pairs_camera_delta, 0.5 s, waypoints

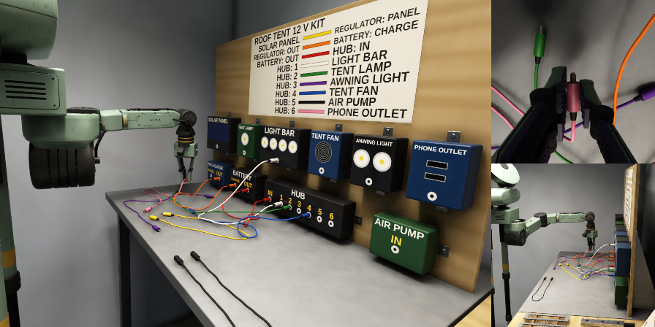R -245 57 1241, -4 96 28, 99 6 -8, 12. Base. Camera 350, 5 -99 -16

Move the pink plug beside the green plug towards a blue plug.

position x=+41 y=+3 z=-37 rotation rx=-2.0 ry=+35.8 rz=+5.6 grip=-12
